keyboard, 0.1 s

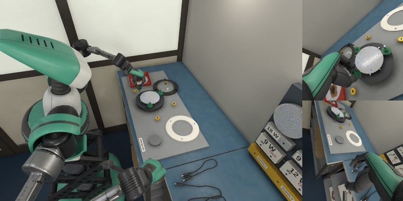R -15 650 290, 1 100 1, 50 -1 87, 47, tips 15 16 125, 24 77 125, 6 78 125, -10 40 66, -21 39 59. L -86 685 908, 0 100 1, -97 0 -26, 6, tips 15 -35 124, 24 -55 126, 6 -57 125, -10 -43 56, -22 -42 51. Base. Camera 1605, -1 67 74, 100 1 0

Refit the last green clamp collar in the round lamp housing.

L> f2 x6
